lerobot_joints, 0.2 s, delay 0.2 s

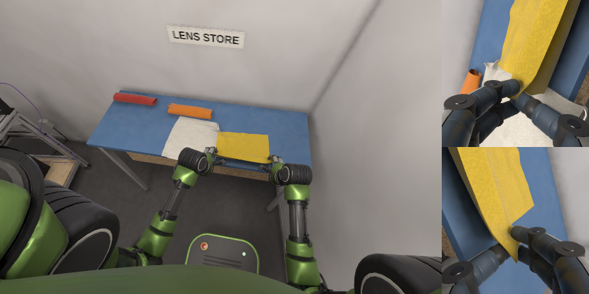R joints -7 -13 120 11 -91 12, 507 -148 926, 81 11 -58, 59 -21 78, 0, tips 0 -5 146, 12 4 147, -12 4 148. L joints -14 -13 120 9 -90 19, 501 114 929, 81 -10 -58, -58 -21 -78, 0, tips 0 4 145, 12 -4 146, -12 0 146. Torso joints 680. Base. Camera 98 11 1670, 51 9 -86, 17 -99 0
{"right_j1.pos": -6.7, "right_j2.pos": -13.4, "right_j3.pos": 120.1, "right_j4.pos": 11.0, "right_j5.pos": -90.7, "right_j6.pos": 12.2, "right_grip.pos": 0, "right_thumb_x.pos": 0.0, "right_thumb_y.pos": -5.0, "right_thumb_z.pos": 145.9, "right_index_x.pos": 11.5, "right_index_y.pos": 3.6, "right_index_z.pos": 147.1, "right_middle_x.pos": -11.5, "right_middle_y.pos": 3.6, "right_middle_z.pos": 147.6, "left_j1.pos": -13.8, "left_j2.pos": -13.3, "left_j3.pos": 120.5, "left_j4.pos": 8.8, "left_j5.pos": -90.1, "left_j6.pos": 19.2, "left_grip.pos": 0, "left_thumb_x.pos": 0.0, "left_thumb_y.pos": 3.6, "left_thumb_z.pos": 144.6, "left_index_x.pos": 11.5, "left_index_y.pos": -3.7, "left_index_z.pos": 146.5, "left_middle_x.pos": -11.5, "left_middle_y.pos": -0.4, "left_middle_z.pos": 145.9, "t1.pos": 679.8, "forward.pos": 0.0, "left.pos": 0.0, "turn_left.pos": 0.0}

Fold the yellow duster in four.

{"right_j1.pos": -5.9, "right_j2.pos": -4.8, "right_j3.pos": 114.5, "right_j4.pos": 12.6, "right_j5.pos": -99.0, "right_j6.pos": 15.1, "right_grip.pos": 0, "right_thumb_x.pos": 0.0, "right_thumb_y.pos": 13.8, "right_thumb_z.pos": 135.8, "right_index_x.pos": 11.5, "right_index_y.pos": -11.8, "right_index_z.pos": 139.7, "right_middle_x.pos": -11.5, "right_middle_y.pos": -12.2, "right_middle_z.pos": 139.9, "left_j1.pos": -13.2, "left_j2.pos": -7.0, "left_j3.pos": 117.2, "left_j4.pos": 10.4, "left_j5.pos": -97.0, "left_j6.pos": 25.1, "left_grip.pos": 0, "left_thumb_x.pos": 0.0, "left_thumb_y.pos": -12.8, "left_thumb_z.pos": 135.7, "left_index_x.pos": 11.5, "left_index_y.pos": 9.5, "left_index_z.pos": 139.8, "left_middle_x.pos": -11.5, "left_middle_y.pos": 10.8, "left_middle_z.pos": 140.1, "t1.pos": 679.8, "forward.pos": 0.0, "left.pos": 0.1, "turn_left.pos": 0.0}
